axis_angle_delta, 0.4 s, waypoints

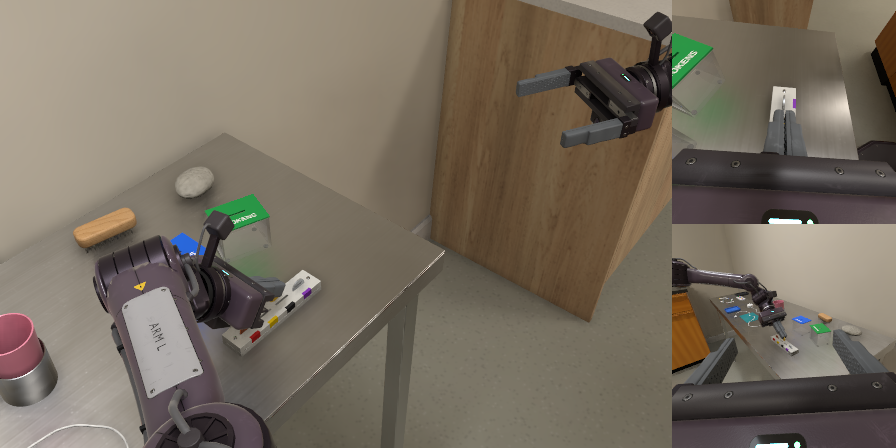R 445 -362 1104, 55 83 -7, 83 -55 1, 110. L 640 -38 905, 0 -81 -59, -100 0 0, 1. Camera 148 393 1597, 49 -56 -67, -76 -65 -1

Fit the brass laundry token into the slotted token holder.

right position: 0.0 0.0 0.0; rotation: -0.76 -0.64 0.05 0.1
left position: 0.1 -1.2 -0.5; rotation: -0.68 -0.72 0.15 0.4; gripper: 0.0
